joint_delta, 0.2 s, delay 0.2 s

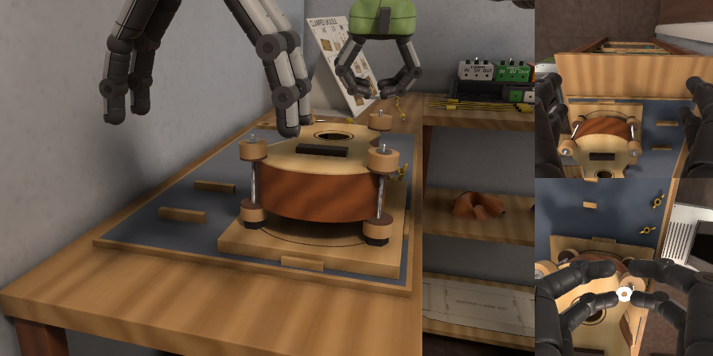R joints -38 -29 81 59 108 152 -38, 383 -3 166, 3 -14 -99, -99 -16 -1, 10, tips 19 -14 129, 18 12 128, -18 14 131, -18 -13 131. L joints 26 -4 72 50 72 -162 -134, 478 397 220, 0 0 -100, 100 0 0, 126, tips 18 71 147, 18 -71 147, -18 -71 147, -18 71 147. Torso joints 774. Base. Camera 324 726 293, 28 -90 -34, -95 -30 0

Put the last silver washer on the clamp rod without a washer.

R483493516492490517501499i500500500m500494497r500505497 L500500499501500500500499t500500500i500500500m500500500r500499500 B500500500
